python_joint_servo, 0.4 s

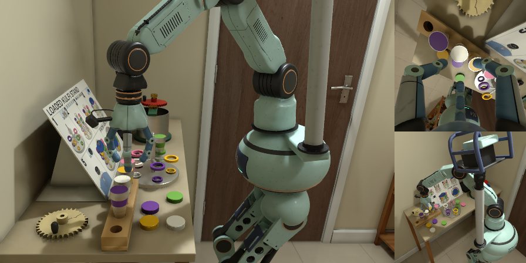R joints -36 33 89 -5 52 127, 433 322 957, -1 0 -100, 4 -100 0, 56, tips 0 -36 147, 32 18 146, -31 18 146. Torso joints 278. Base. Camera 349 1044 1292, -10 -94 -33, -99 9 7
arm.servo_j([-0.627, 0.572, 1.552, -0.096, 0.915, 2.214])
arm.gripper.move(0.056)
arm.move_thumb(0.000, -0.036, 0.147)
arm.move_index(0.032, 0.018, 0.146)
arm.move_middle(-0.031, 0.018, 0.146)
torso.move(0.278)
base.move(0.000, 0.000, 0.000)

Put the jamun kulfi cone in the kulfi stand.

arm.servo_j([-0.695, 0.719, 1.334, -0.097, 0.983, 2.295])
arm.move_thumb(0.000, -0.037, 0.147)
arm.move_middle(-0.032, 0.018, 0.146)
